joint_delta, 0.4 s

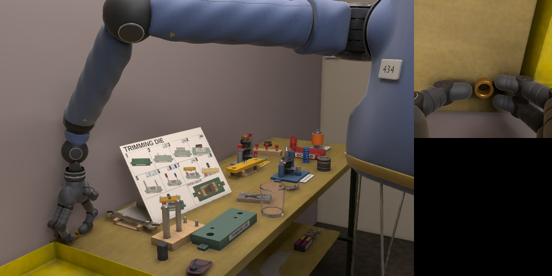R joints 98 7 132 82 47 8 143, 762 -661 9, 8 -1 -100, 81 58 6, 29, tips 0 -26 159, 15 25 160, -15 25 160. Torso joints 874. Base. Camera 872 622 573, -39 -90 -22, -92 40 -3

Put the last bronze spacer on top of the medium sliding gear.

R491505505492497496501488t500503500i500493500m500494500 B500500499
